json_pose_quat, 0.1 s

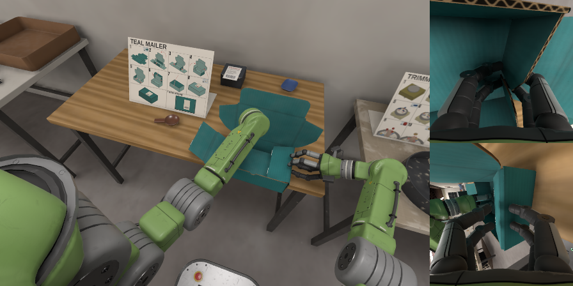R 549 -132 867, 16 85 -50, -1 -50 -86, 28, tips 18 -24 145, 18 21 145, -18 24 145, -18 -21 145. L 558 105 796, 7 26 -96, 2 96 26, 0, tips 18 9 147, 18 -4 144, -18 -3 144, -18 10 147. Base. Camera 101 21 1500, 57 19 -80, 31 -95 0
{"right": {"position": [0.549, -0.132, 0.867], "rotation": [0.497, -0.864, 0.044, -0.066], "gripper": 0.028, "thumb": [0.018, -0.024, 0.145], "index": [0.018, 0.021, 0.145], "middle": [-0.018, 0.024, 0.145], "ring": [-0.018, -0.021, 0.145]}, "left": {"position": [0.558, 0.105, 0.796], "rotation": [0.035, 0.016, 0.990, 0.132], "gripper": 0.000, "thumb": [0.018, 0.009, 0.147], "index": [0.018, -0.004, 0.144], "middle": [-0.018, -0.003, 0.144], "ring": [-0.018, 0.010, 0.147]}, "base": [0.000, 0.000, 0.000]}

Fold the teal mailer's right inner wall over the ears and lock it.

{"right": {"position": [0.550, -0.131, 0.866], "rotation": [0.498, -0.864, 0.045, -0.066], "middle": [-0.018, 0.021, 0.144]}, "left": {"position": [0.556, 0.106, 0.786], "rotation": [0.034, 0.017, 0.991, 0.130], "thumb": [0.018, -0.007, 0.139], "index": [0.018, 0.013, 0.135], "middle": [-0.018, 0.014, 0.135], "ring": [-0.018, -0.015, 0.134]}}
